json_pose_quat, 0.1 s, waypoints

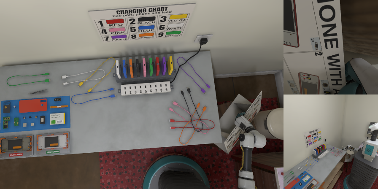R 591 -317 693, 50 -49 -71, 42 86 -30, 0, tips 15 39 124, 21 51 125, 4 53 126, -12 55 121, -28 57 108. Base. Camera 456 310 2091, 17 2 -99, 9 -100 -1
{"arm": {"position": [0.591, -0.317, 0.693], "rotation": [0.312, 0.156, 0.912, -0.216], "gripper": 0.000, "thumb": [0.015, 0.039, 0.124], "index": [0.021, 0.051, 0.125], "middle": [0.004, 0.053, 0.126], "ring": [-0.012, 0.055, 0.121], "little": [-0.028, 0.057, 0.108]}, "base": [0.000, 0.000, 0.000]}

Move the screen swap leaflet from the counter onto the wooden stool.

{"arm": {"position": [0.592, -0.316, 0.693], "rotation": [0.315, 0.158, 0.911, -0.212], "gripper": 0.003, "thumb": [0.015, 0.035, 0.124], "index": [0.021, 0.055, 0.125], "middle": [0.004, 0.057, 0.126], "ring": [-0.013, 0.059, 0.121], "little": [-0.028, 0.061, 0.108]}}
